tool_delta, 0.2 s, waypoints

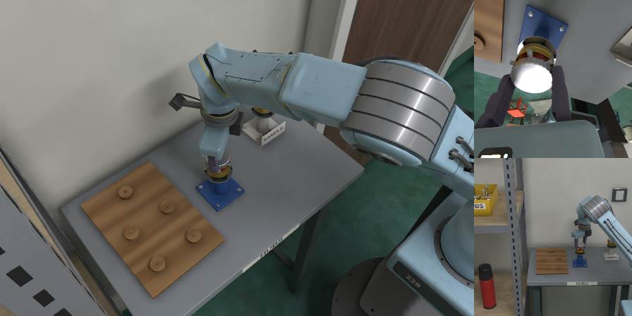R -32 674 529, -1 100 0, 23 0 97, 49. Camera 805, 0 80 59, 100 0 0

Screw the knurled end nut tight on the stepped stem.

R490497500500500548491
